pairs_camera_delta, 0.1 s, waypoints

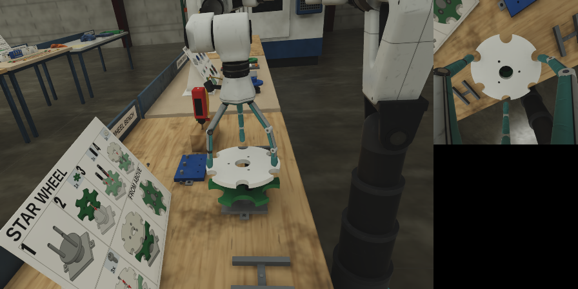R 63 24 751, 10 89 45, 90 -27 33, 164, tips 0 -88 199, 76 44 199, -76 45 200. Base. Camera 515, -9 -89 -45

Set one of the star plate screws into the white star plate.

position x=-22 y=-24 z=+26 rotation rx=-1.9 ry=-6.1 rz=+6.7 grip=-18 thumb thumb_x=+0 thumb_y=+12 thumb_z=+0 index index_x=-10 index_y=-6 index_z=+0 middle middle_x=+8 middle_y=-5 middle_z=-1 | base forward=+0 left=+0 turn_left=+0.0
